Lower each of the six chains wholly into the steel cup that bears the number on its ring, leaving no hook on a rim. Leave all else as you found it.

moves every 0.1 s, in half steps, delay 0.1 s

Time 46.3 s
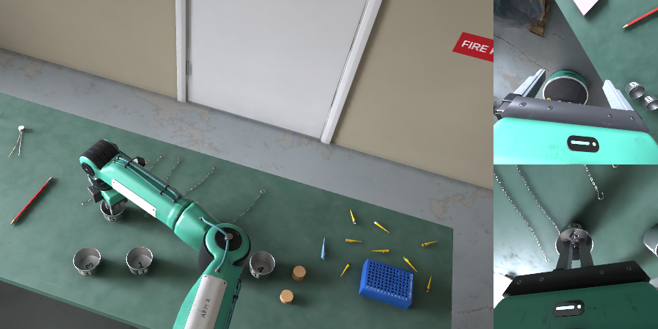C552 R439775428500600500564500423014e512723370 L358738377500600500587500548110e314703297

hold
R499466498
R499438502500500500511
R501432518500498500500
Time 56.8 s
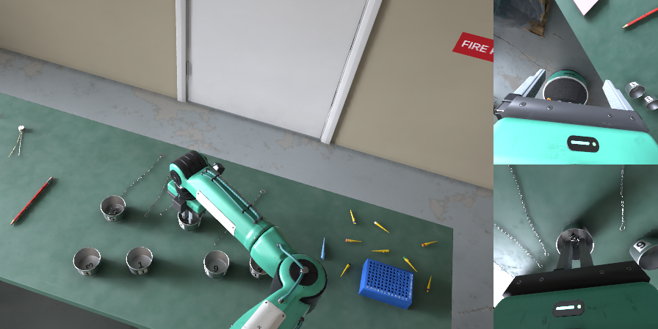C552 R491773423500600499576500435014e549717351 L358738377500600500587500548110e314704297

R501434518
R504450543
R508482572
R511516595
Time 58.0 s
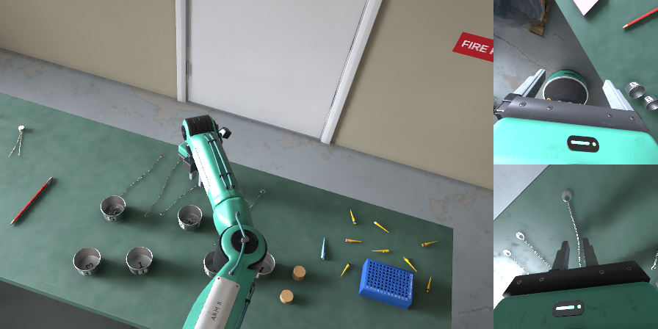C552 R495779458499600500575500434025e520720368 L358738377500600500587500548110e314704297

hold
hold
R510498507501496498500
R523498521503492497500
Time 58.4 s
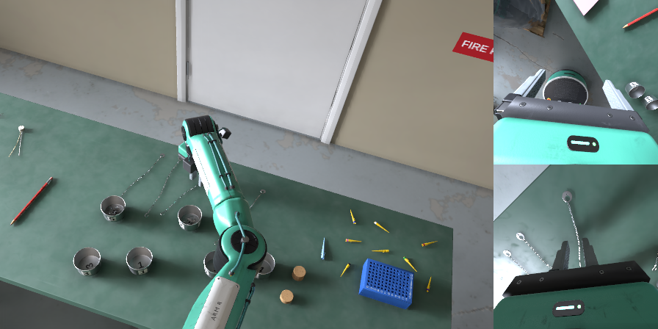C552 R496779459500600500576500435025e519720368 L358738377500600500587500548110e314704297

R530498533505490496500
R535502534507488496500
R525506522505492496500
R513508509503496497500
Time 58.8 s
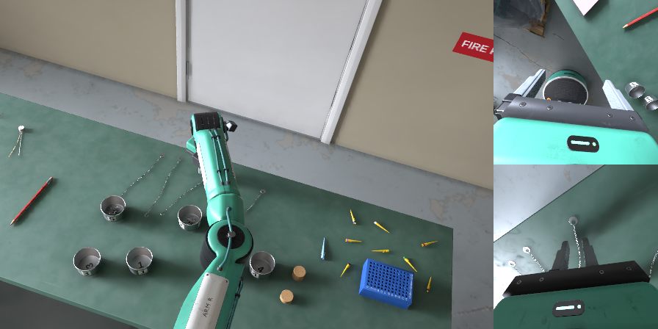C552 R503780466502600504580500440025e511720371 L358738377500600500587500548110e314704297

R504504499
hold
R499498496
hold
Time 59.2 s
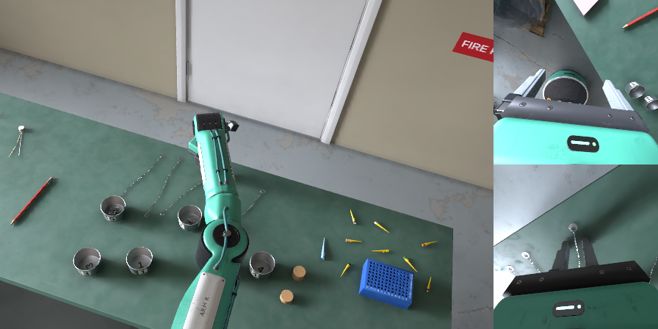C552 R503781466503600504581500441025e510720371 L358738377500600500587500548110e314704297

hold
R498498494500500500475
hold
hold
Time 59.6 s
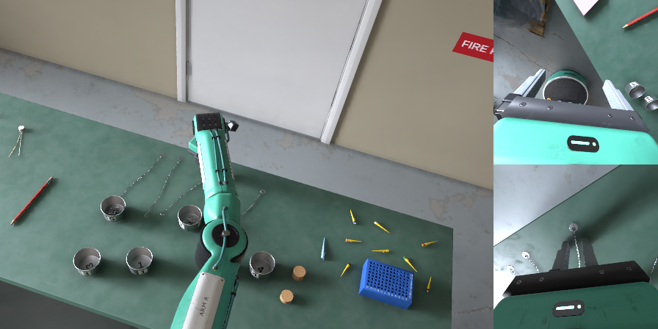C552 R503781466503600504581500441002e510720371 L358738377500600500587500548110e314704297

hold
hold
hold
R487488483
R474476466
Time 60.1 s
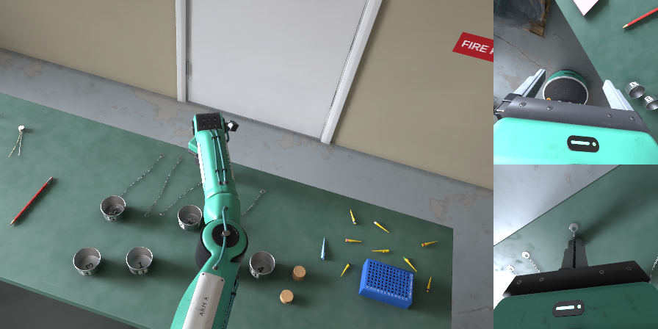C552 R502781466503600504581500441002e512721370 L358738377500600500587500548110e314704297

R460454447498500501500
R446436435497500503500e553480483
R438418430497500503500e545470483
R440410430497500503500
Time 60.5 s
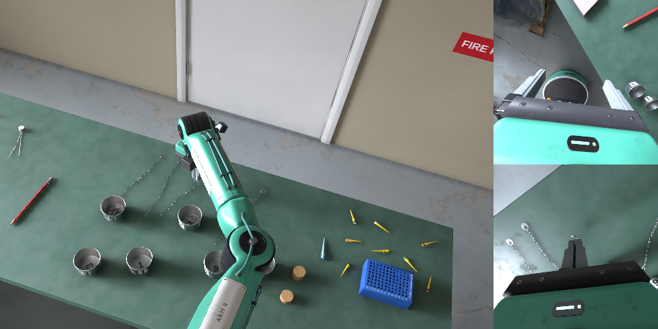C552 R492769453503600503581500441002e526716366 L358738377500600500587500548110e313703297

R441406432497500505500
R439406432499500504500
R443406433504500507500
R446404436507500510500
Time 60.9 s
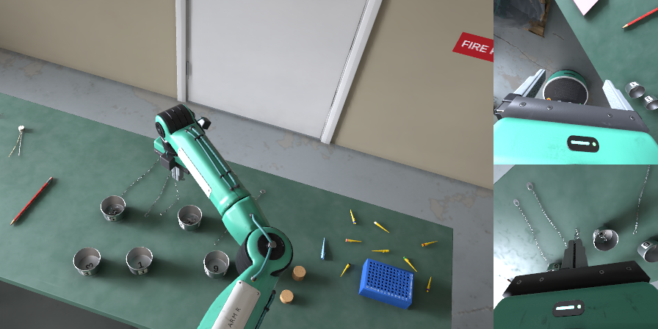C552 R479750440499600505581503441002e533712362 L358738377500600500587500548110e314704298

R453406437506500513500e518474489
R458406435505500511500
R465408429502500508500
R470414423500500506500
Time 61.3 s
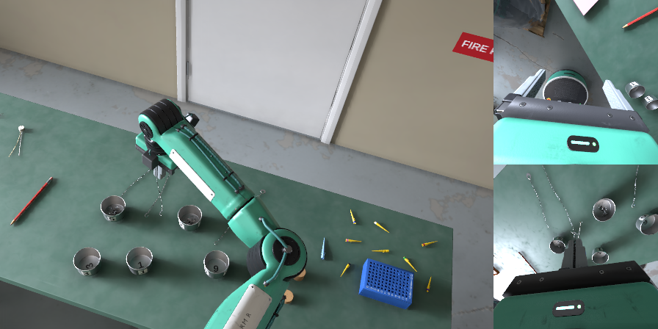C552 R471731426492599509580512442002e537707360 L358738377500600500587500548110e314704297

R474434418497500505500
R479456412497500503500
R481476412495500504500
R483490413
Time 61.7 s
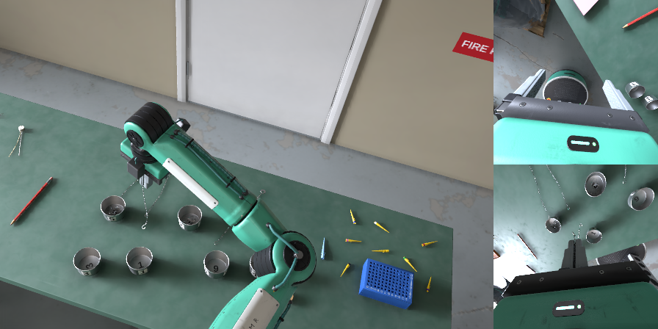C552 R466722408489599508580513441002e541705357 L358738377500600500587500548110e314704298

R485496425e514498490
R488496437496500501500e514496490
R490496451
R492496467
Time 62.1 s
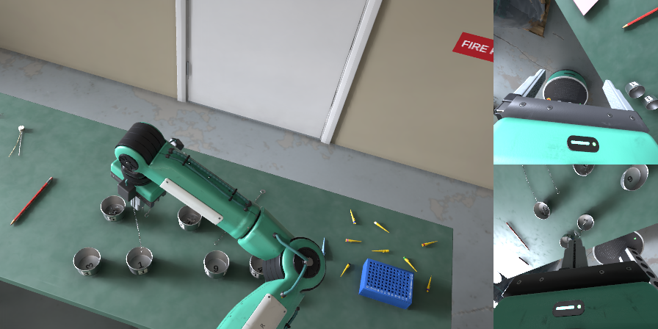C552 R463722395489599506580513441002e545705354 L358738377500600500587500548110e314704298

R497496482
R498498492
R499498496
hold
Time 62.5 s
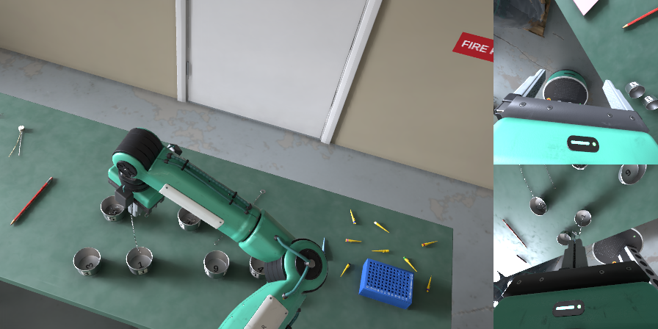C552 R463722393489599506580513441002e545705354 L358738377500600500587500548110e314704298

hold
hold
hold
hold
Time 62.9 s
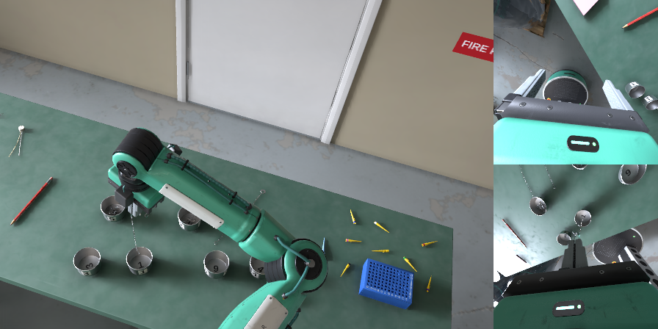C552 R463722393489599506580513441002e545705354 L358738377500600500587500548110e314704298

R501514496499500498500
R503536495497500497500
R500564494497500497500
R500584492499500496500
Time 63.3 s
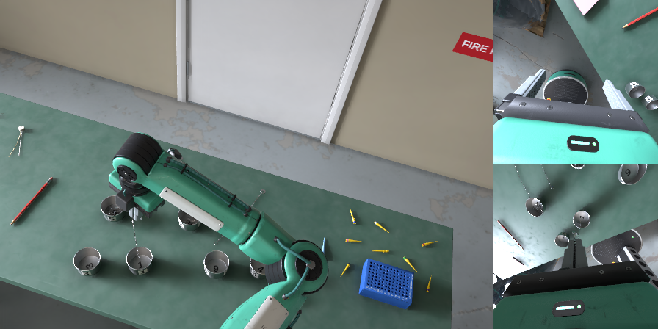C552 R463729393490599504580510441002e546707353 L358738377500600500587500548110e314704298

R497594488499498496500
R492594486498500494500
R489594484498500494500e502518499
R489596484499500496500
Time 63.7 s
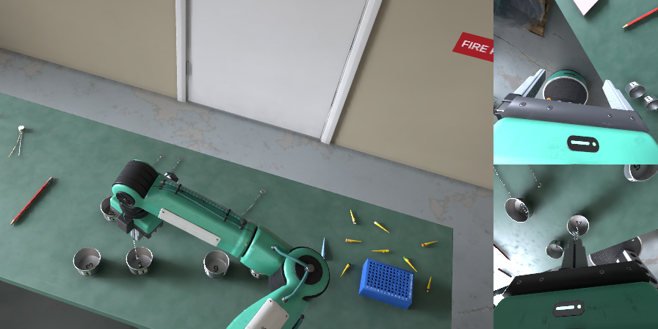C552 R462750391494600503581506441002e548712352 L358738377500600500587500548110e314704298

R494592487499500496500
R498588492499500496500
R499574498499500496500
R502558499499500496500
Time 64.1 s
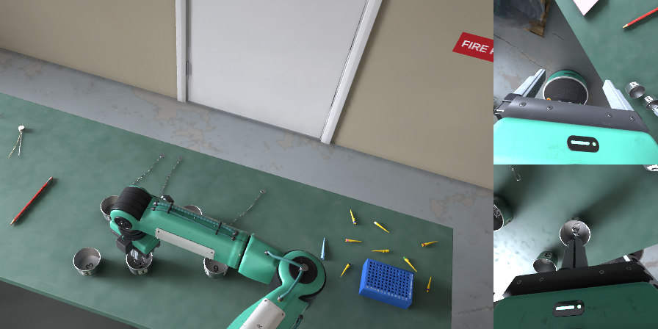C552 R461769390497600501581503441002e547717352 L358738377500600500587500548110e314704298

R502536499499500496500
R499520498499500496512
R499508496499500496500
hold
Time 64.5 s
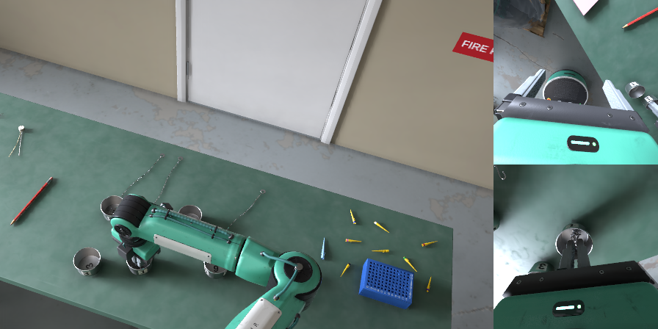C552 R462775390500600500581500441014e546719353 L358738377500600500587500548110e314704298

R499496498
hold
hold
hold
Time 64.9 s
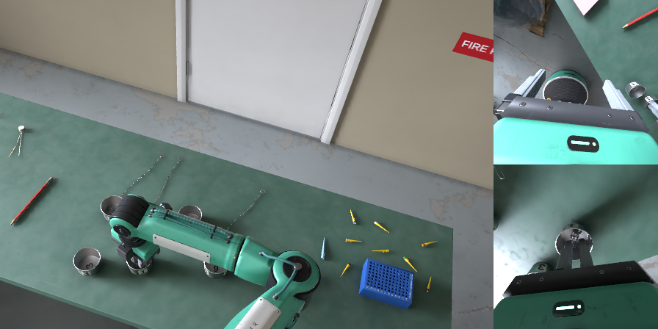C552 R462775390500600500581500441014e546719353 L358738377500600500587500548110e314704298

hold
R499478498
R501458502500500500511
R502452520500498500500
